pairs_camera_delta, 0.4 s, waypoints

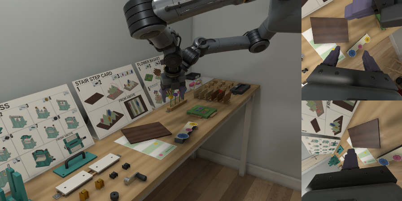R 55 -45 1235, -62 78 10, 74 53 41, 0. L 97 -16 1135, 5 73 68, 98 -18 12, 70. Base. Camera 1396, -3 -94 -35

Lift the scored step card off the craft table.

R: position x=+0 y=+0 z=+0 rotation rx=-0.1 ry=+0.1 rz=+0.0 | L: position x=-77 y=+32 z=-39 rotation rx=-0.9 ry=-4.6 rz=+4.7 | base forward=+0 left=+0 turn_left=+0.0
